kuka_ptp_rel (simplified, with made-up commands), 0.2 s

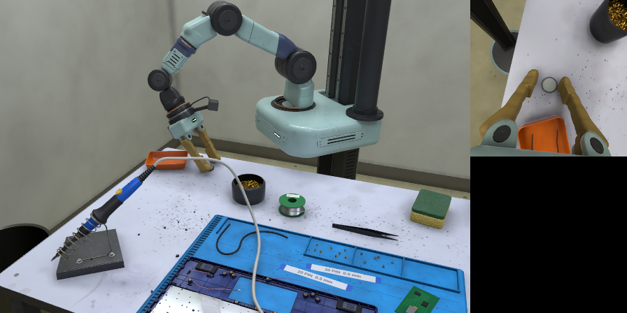R joints 6 49 90 21 68 27, 316 50 19, -37 38 -85, 72 70 1, 37. Torso joints 638. Camera 607 935 486, -34 -83 -44, -92 38 -1

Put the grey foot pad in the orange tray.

PTP_REL {A1 1.65, A2 -1.51, A3 3.41, A4 -0.50, A5 -1.39, A6 -1.88}
GRIP(38.2)
